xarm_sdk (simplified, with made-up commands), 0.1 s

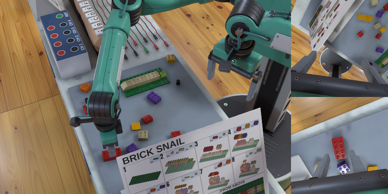R 754 -210 72, 0 1 -100, -58 -81 0, 49. L 521 49 348, 1 0 -100, 0 -100 0, 110. Base. Camera 1126 306 1020, -48 -45 -75, -66 75 -3
right.set_servo_cartesian([754.1, -210.5, 72.5, -179.8, 0.5, -35.5])
right.set_gripper_position(376)
left.set_servo_cartesian([521.4, 49.0, 348.5, 179.9, -0.3, 0.0])
left.set_gripper_position(850)
base.move(0.0, 0.0, 0.0)

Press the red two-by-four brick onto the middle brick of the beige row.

right.set_servo_cartesian([754.4, -211.0, 72.5, -179.7, 0.2, -35.5])
left.set_servo_cartesian([521.4, 48.8, 348.4, 180.0, -0.3, 0.0])
